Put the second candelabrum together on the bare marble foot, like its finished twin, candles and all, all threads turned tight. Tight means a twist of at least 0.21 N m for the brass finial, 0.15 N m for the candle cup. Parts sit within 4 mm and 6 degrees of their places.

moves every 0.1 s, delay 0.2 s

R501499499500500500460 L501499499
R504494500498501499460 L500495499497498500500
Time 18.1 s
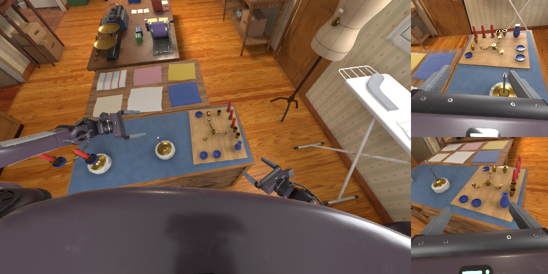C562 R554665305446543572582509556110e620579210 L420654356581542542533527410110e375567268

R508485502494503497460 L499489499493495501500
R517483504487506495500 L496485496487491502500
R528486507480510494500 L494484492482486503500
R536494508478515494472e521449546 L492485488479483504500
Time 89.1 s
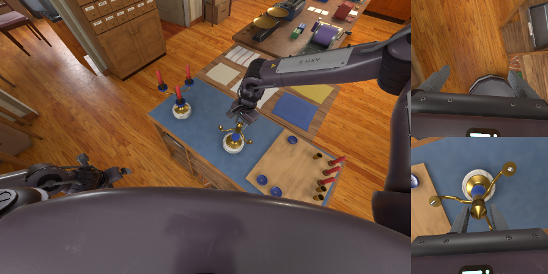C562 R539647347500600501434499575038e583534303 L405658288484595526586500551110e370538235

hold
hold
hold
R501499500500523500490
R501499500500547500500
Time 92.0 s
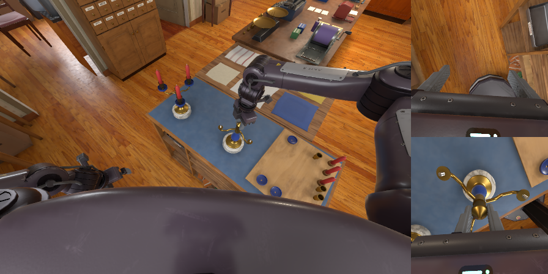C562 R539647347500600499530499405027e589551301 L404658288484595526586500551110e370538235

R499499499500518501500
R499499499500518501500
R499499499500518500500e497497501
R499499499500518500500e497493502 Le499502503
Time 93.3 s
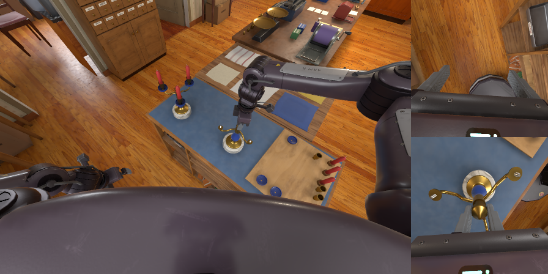C562 R539648347500600499482499402027e589550301 L404658288484595526586500551110e370538235

R500499499501543500500e500498499
R500499499501545500500e499501501
R501499498500545500490e500499499
R502499497500542500500
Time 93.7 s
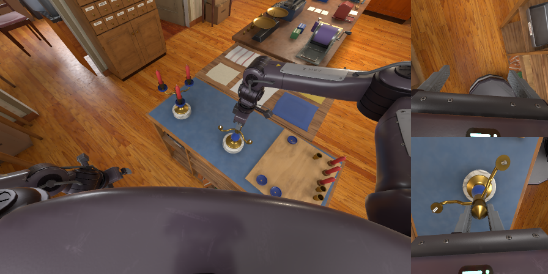C562 R539647347500600500451500413028e590550301 L404658288484595526586500551110e369538235

R501499497500527500500
hold
hold
hold
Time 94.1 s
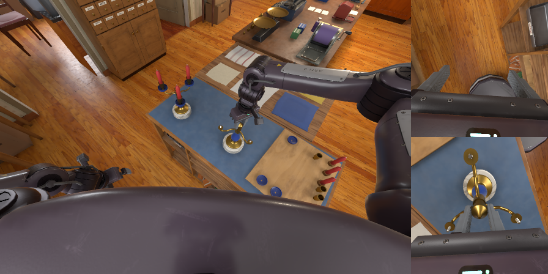C562 R539647347500600500409500459028e590551300 L404658288484595526586501551110e370538234

hold
hold
R501499498500500500511
hold
hold
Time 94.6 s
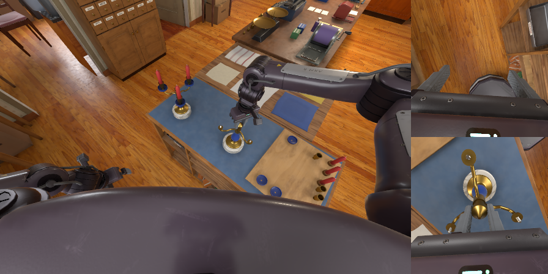C562 R539647347500600500408500461028e590551301 L404658288484595526586500551110e370538234

hold
hold
hold
hold
R500490499e498488501 Le499501501
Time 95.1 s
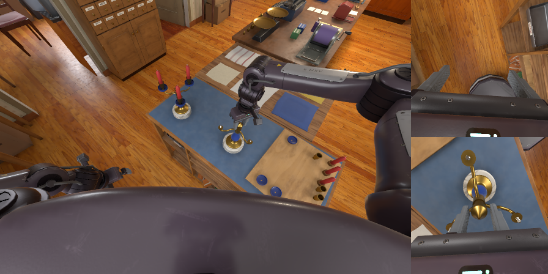C562 R539647347500600500408500461039e590551301 L404658288484595526586500551110e370538235

R501480499501499500534e499479500
R503474497501498500500e503477498
R509475494501496500500e508477494
R520476489503490500500e519476486 Le500500503
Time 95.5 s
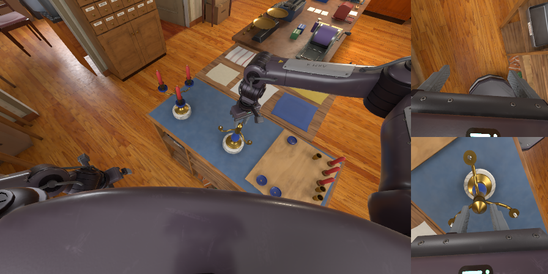C562 R539642347501600501408501460039e590547301 L405659288484595526586500551110e370539234

R531480481505484500500e531481477
R541487475506478498500
R547493471507474497500
R549499469507473495500
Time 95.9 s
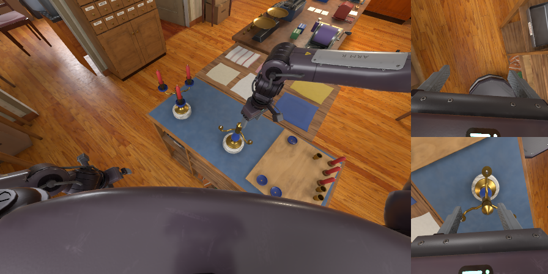C562 R550633341500600507417504444072e600537294 L405658288484595526586500551110e370538235

R548504469506472494500
R545508470504472493500
R541512471503472492500
R535518472502471492500e521519456
